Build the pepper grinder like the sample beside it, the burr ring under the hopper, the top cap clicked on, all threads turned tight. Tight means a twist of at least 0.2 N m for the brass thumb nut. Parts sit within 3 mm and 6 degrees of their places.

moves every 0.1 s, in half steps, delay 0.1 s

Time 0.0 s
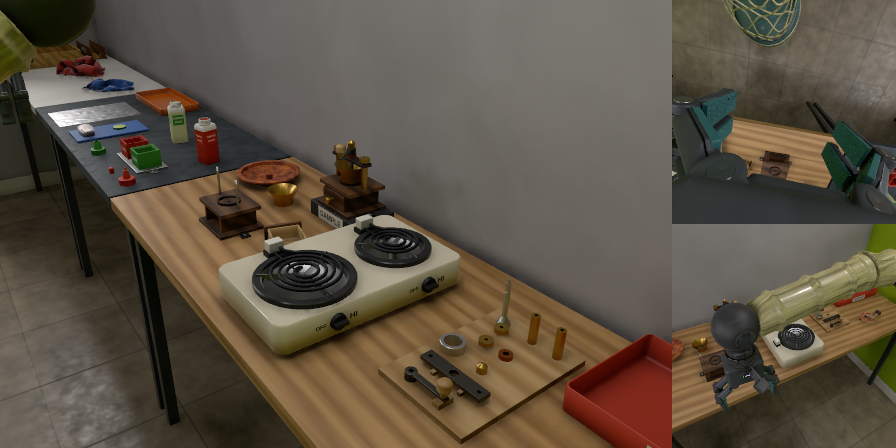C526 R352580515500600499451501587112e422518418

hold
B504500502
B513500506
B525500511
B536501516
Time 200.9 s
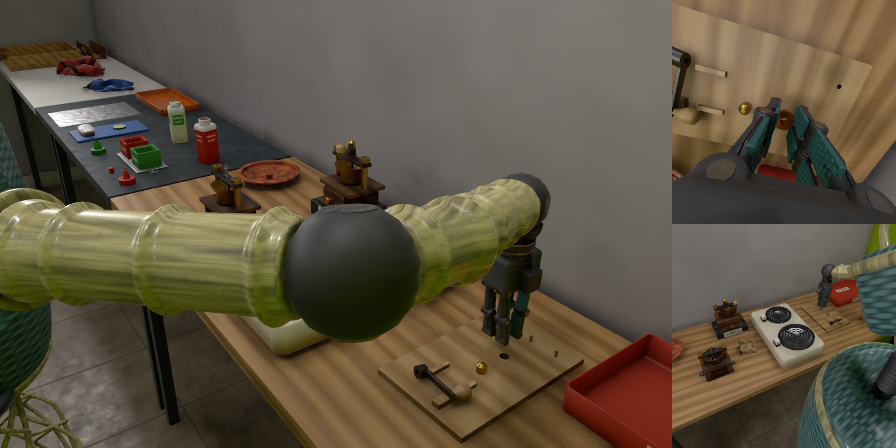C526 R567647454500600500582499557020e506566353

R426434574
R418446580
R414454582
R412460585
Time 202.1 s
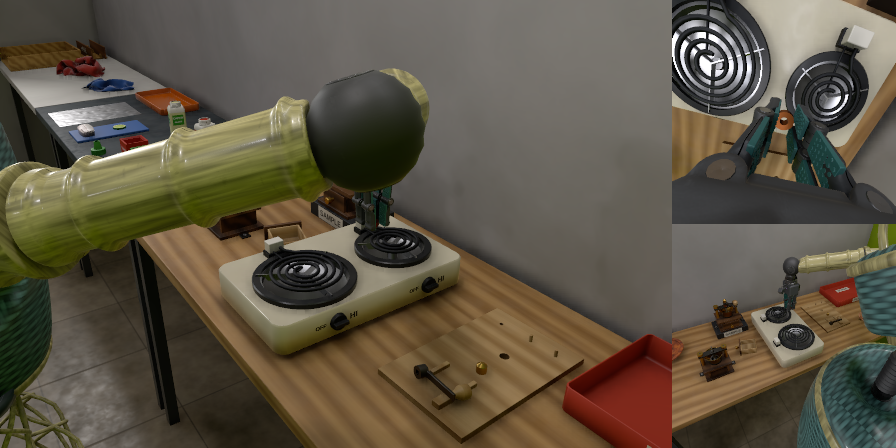C526 R514625506501600500582500557020e510545388

R410482587
R409484588e496480590
R409486588
R409488585
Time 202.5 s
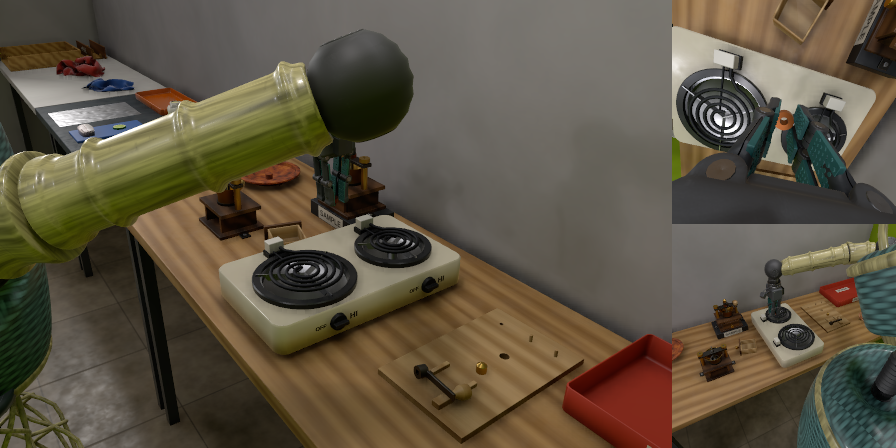C526 R494622524500600500582500557020e509540408

R410486587
R409488588
R409490588
R407492587
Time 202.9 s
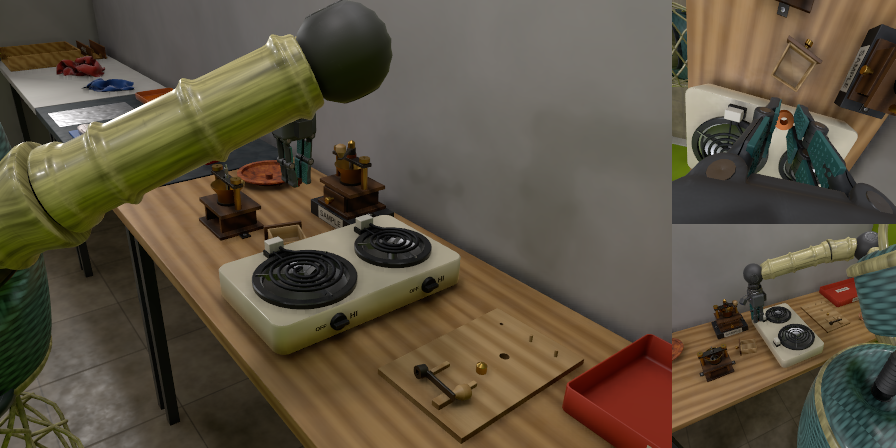C526 R473619545500600499582500557020e504535430

R409492585502500501500
R410494587
R410496587
R407500587
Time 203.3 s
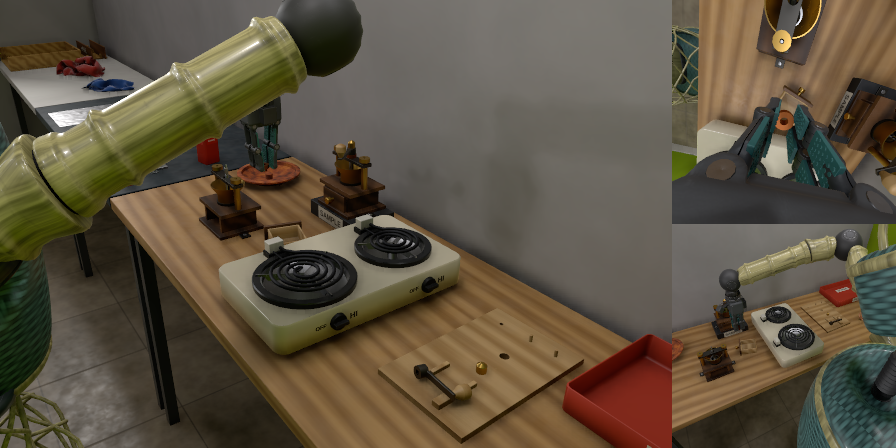C526 R456618562500600500583500556020e495532452

R410502587
R418506577
R430508566
R449512549
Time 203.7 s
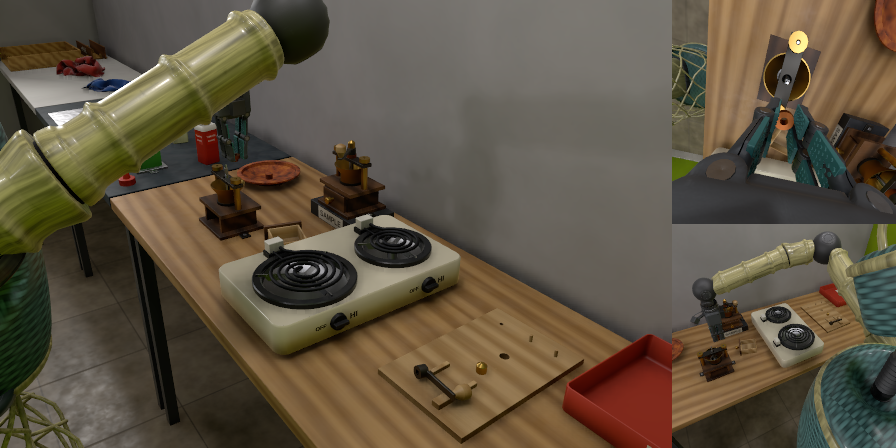C526 R438620579500600499583500556020e484533472

R468514533
R484510516
R497504503502500501500
R500500497
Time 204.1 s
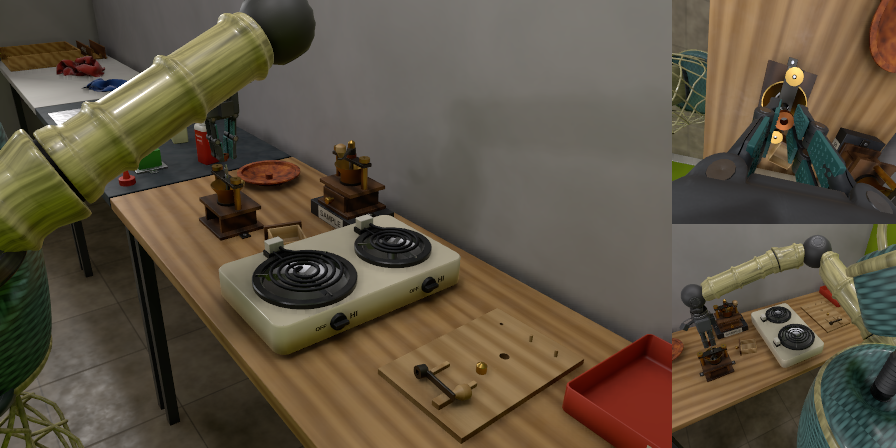C526 R433622583500600500583500557020e481535476

hold
hold
hold
hold
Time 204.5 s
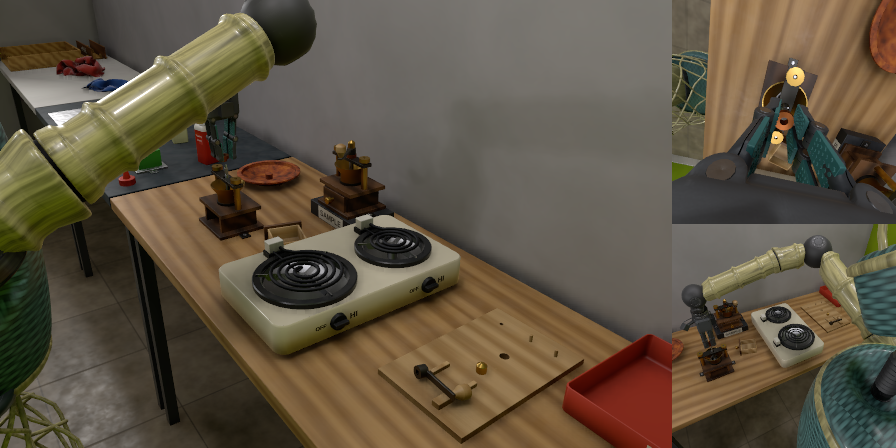C526 R433622583500600500582500557020e481535476

hold
hold
hold
R501500498
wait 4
R500502500
R502504501
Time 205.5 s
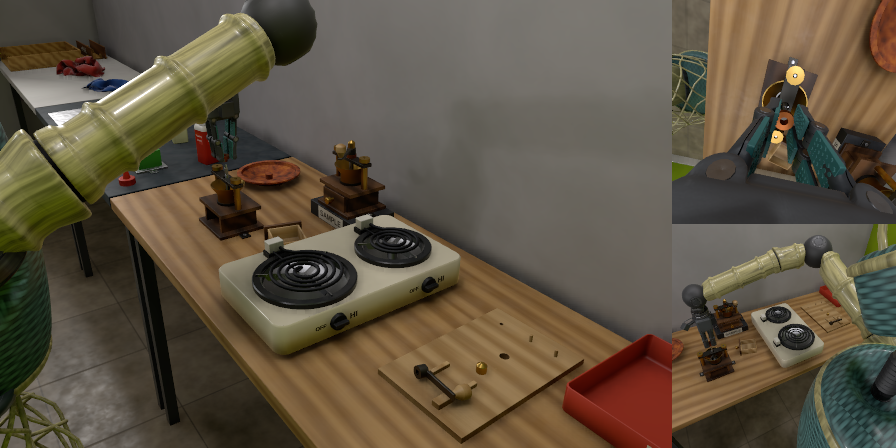C526 R434622583500600500582500557020e482535476

R503506500
R501506498
R500506500
R500508500
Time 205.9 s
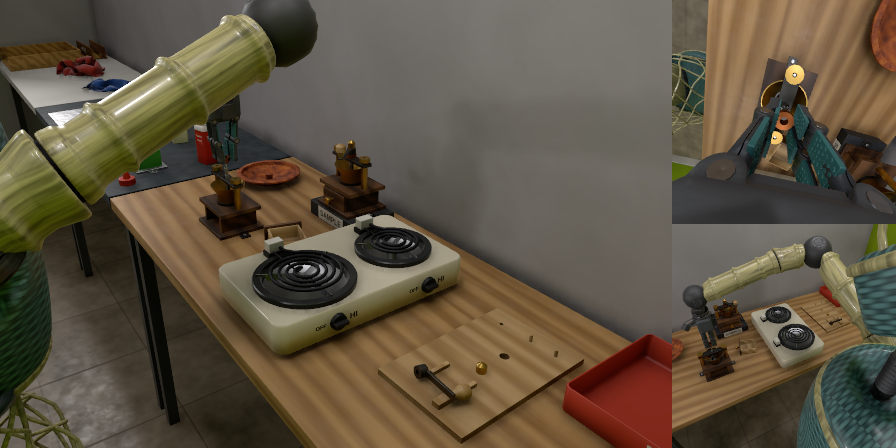C526 R434623583500600500582500557020e482536476

R500510500
R500510500
R500510500
R500512500
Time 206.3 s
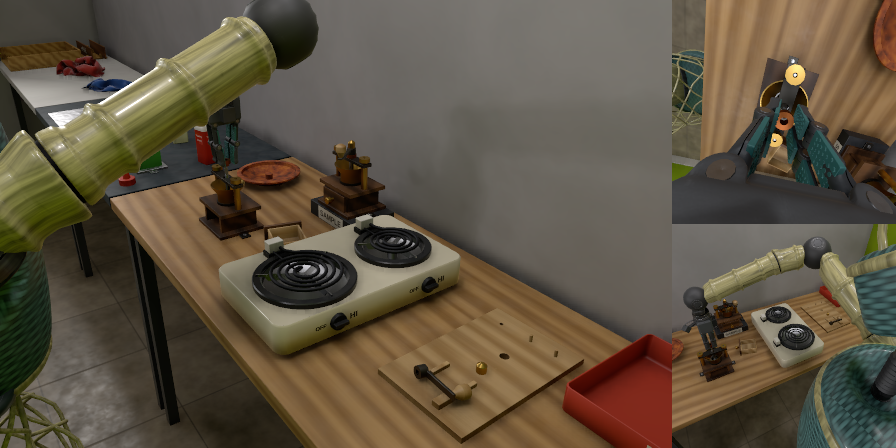C526 R434625583500600500582500557020e482537477

R500512500
R500510500
R497508500
R497508500
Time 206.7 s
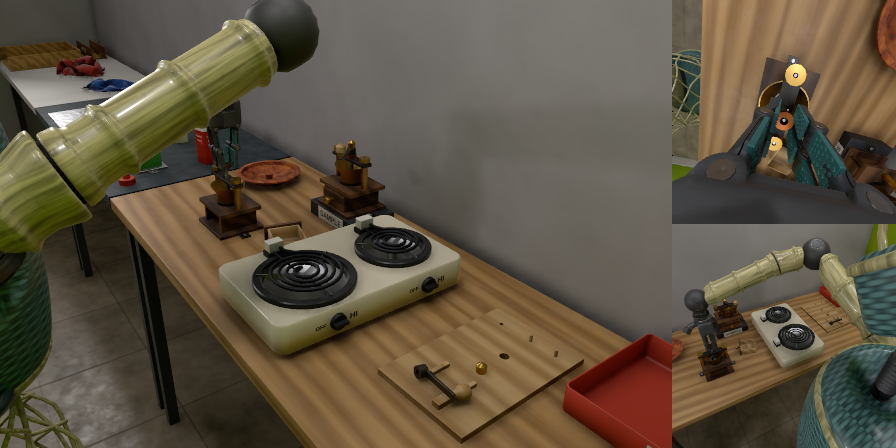C526 R434628583500600500582500557020e482538477

R500508500
R500506500
R500506500
R497506500
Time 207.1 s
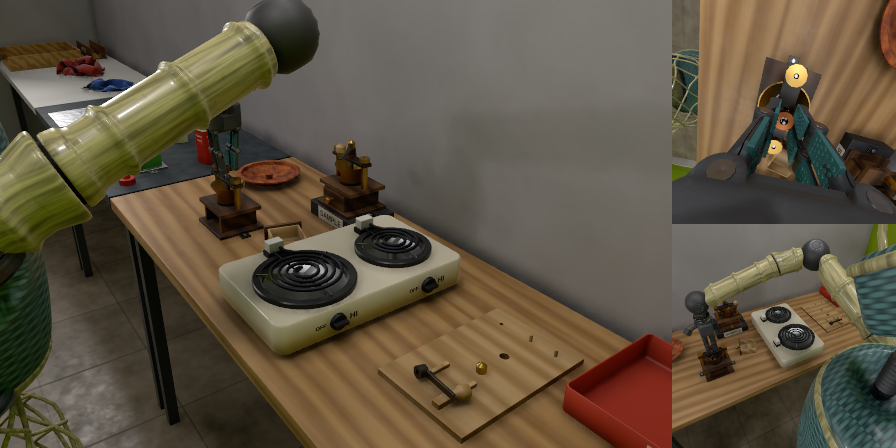C526 R434630583500600500582500557020e482539478

R497508500
R500510500
R500510500
R500508500
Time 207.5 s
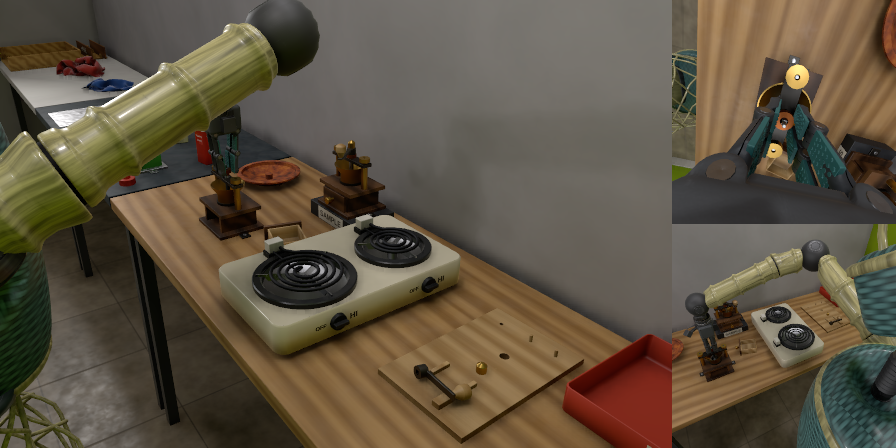C526 R434632583500600500582500557020e482540478

R497508500
R497510500
R500500500
hold
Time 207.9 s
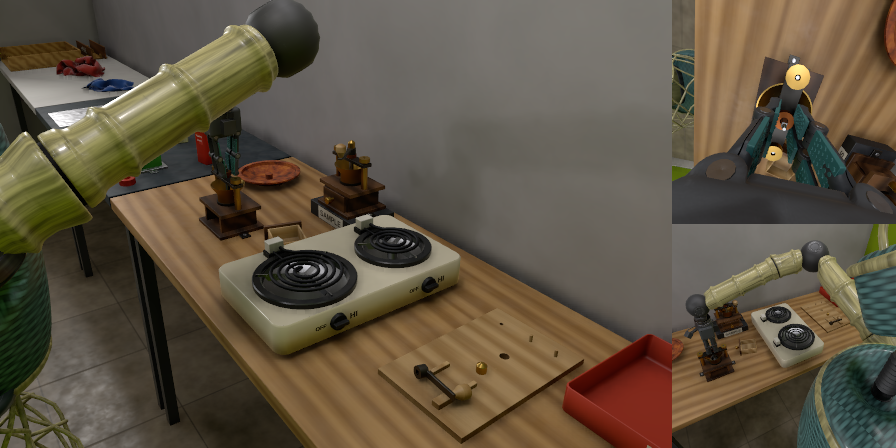C526 R434632583500600500583500557020e482540478

hold
hold
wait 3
R499500502
R497502503
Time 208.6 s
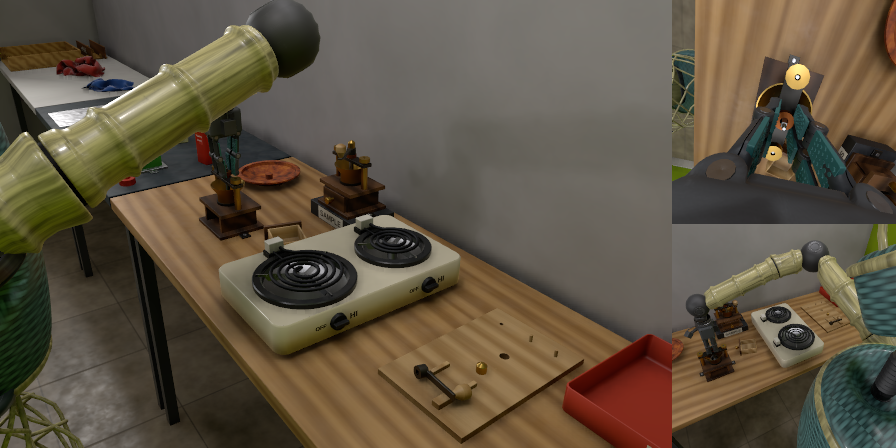C526 R434632583500600500582500557020e482540478

R499502502
R501502498
hold
R503502497
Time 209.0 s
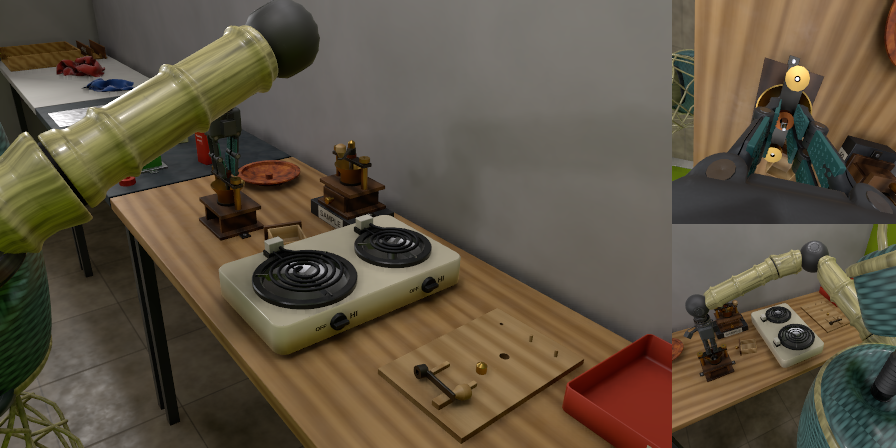C526 R434633583499600501582500557020e483540478

hold
R500504497
R498504499
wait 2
R500502500
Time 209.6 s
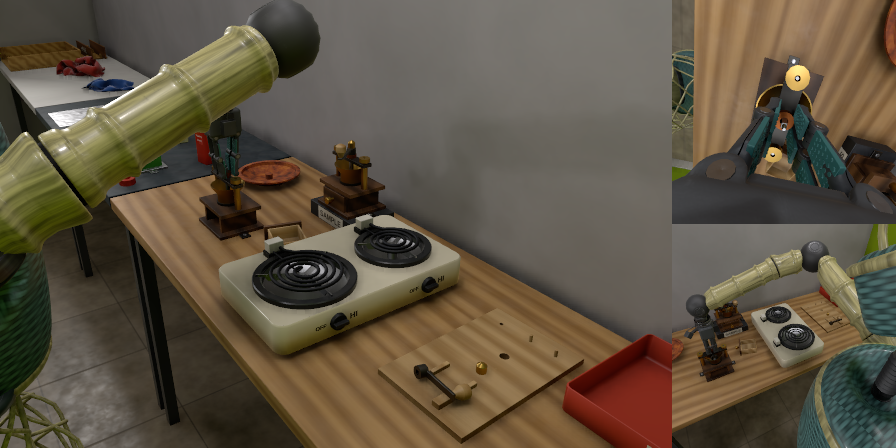C526 R434633583500600500582500557020e483540478

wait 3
R501506498
R501510498
R500514500
R500516500
R500518500
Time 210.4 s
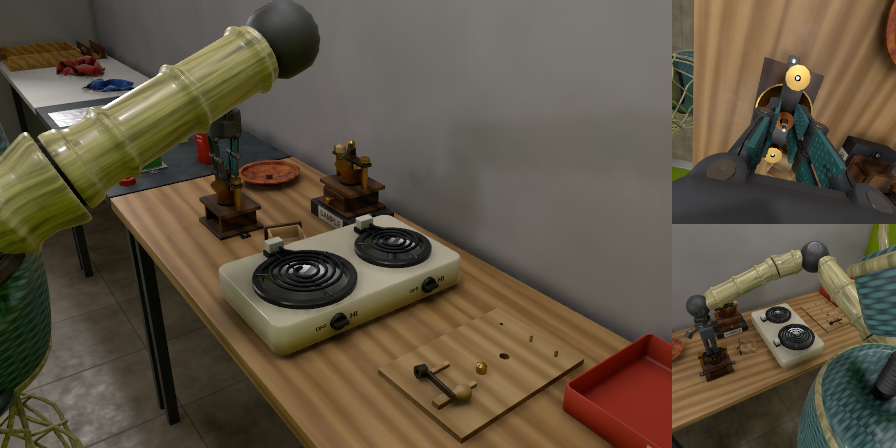C526 R434633583500600501583500557020e483541479

R500520500
R500524500
R500526500
R500500500
